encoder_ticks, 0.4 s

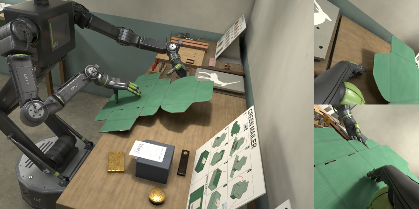R joints 31 32 -60 124 0 -64 50, 449 -20 841, 36 18 -91, 83 38 40, 96, tips 15 -12 123, 21 106 124, 4 106 125, -13 107 122, -28 104 102. L joints 59 29 -45 41 112 -59 20, 663 177 892, -13 -94 -31, -94 1 35, 96, tips 15 12 123, 21 -106 124, 4 -106 126, -13 -107 122, -28 -104 102. Torso joints 381. Base. Camera 777 -1059 1507, -14 83 -54, 97 23 10
2398,2415,1367,3460,2053,1323,2622,96,15,-12,123,21,106,124,4,106,125,-13,107,122,-28,104,102,2721,2379,1536,2515,3317,1377,2274,96,15,12,123,21,-106,124,4,-106,126,-13,-107,122,-28,-104,102,381,0,0,2048

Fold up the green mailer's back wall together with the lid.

2396,2415,1367,3458,2050,1327,2623,96,15,-12,123,21,106,124,4,106,125,-13,107,122,-28,104,102,2630,2354,1569,2603,3404,1502,2301,96,15,12,123,21,-106,124,4,-106,126,-13,-107,122,-28,-104,102,382,0,0,2048
